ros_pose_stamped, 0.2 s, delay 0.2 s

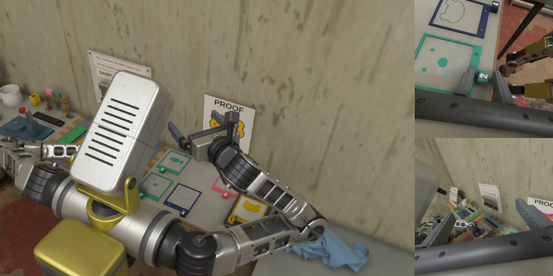R 276 -89 501, 56 83 -7, 83 -56 -3, 110. L 344 162 20, 1 -71 -71, -100 -2 0, 32. Camera -332 -408 1026, 69 32 -64, 45 -89 4
right_pose: {position: {x: 0.2755, y: -0.0894, z: 0.5006}, orientation: {x: -0.650, y: -0.336, z: -0.598, w: 0.329}}
right_gripper: {position: 0.1100}
left_pose: {position: {x: 0.3438, y: 0.1621, z: 0.0204}, orientation: {x: 0.659, y: -0.648, z: 0.272, w: 0.268}}
left_gripper: {position: 0.0323}

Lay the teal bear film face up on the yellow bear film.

left_pose: {position: {x: 0.3438, y: 0.1621, z: 0.0224}, orientation: {x: 0.659, y: -0.648, z: 0.272, w: 0.268}}
left_gripper: {position: 0.0102}
